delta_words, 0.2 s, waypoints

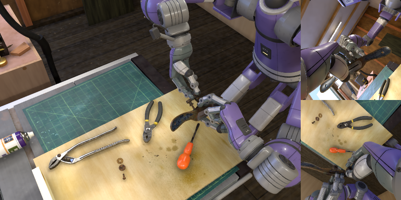R 125 551 510, 52 35 -78, -24 94 26, 7, tips 15 34 124, 24 56 126, 6 57 125, -10 40 63. L 148 565 450, -67 49 56, 9 80 -59, 25, tips 16 -29 124, 24 -68 125, 6 -70 125, -10 -43 55. Camera 1618, 0 75 66, 100 -1 0

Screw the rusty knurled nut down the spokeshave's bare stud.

R up 1 near 1 tipaway 15 cw 10 tipright 22 close 7t502513495i498492497m500494497r500500497 L right 0 close 15t502477492i498511497m500515493r500501501
